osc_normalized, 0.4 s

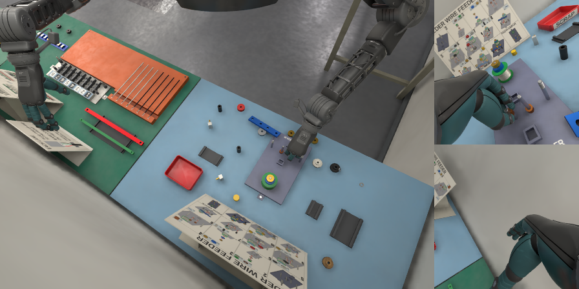R 405 -466 411, 0 0 -100, 100 0 0, 96, tips 15 -12 123, 21 106 124, 4 106 125, -13 107 122. L 379 238 53, 1 -4 -100, -87 49 -2, 6, tips 14 -34 124, 24 -55 126, 6 -56 125, -10 -42 56. Base. Camera 751 64 974, -40 -12 -91, -6 99 -10

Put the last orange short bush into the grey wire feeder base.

[0.000, 0.000, 0.000, 0.000, 0.000, 0.000, -1.00, 0.000, 0.000, 0.000, 0.000, 0.000, 0.000, 0.000, 0.000, 0.000, 0.000, 0.000, 0.000, 0.002, -0.001, -0.063, 0.000, 0.000, 0.000, 1.00, 0.000, 0.000, 0.000, 0.000, 0.000, 0.000, 0.000, 0.000, 0.000, 0.000, -0.006, -0.005, 0.000, 0.000, 0.000]
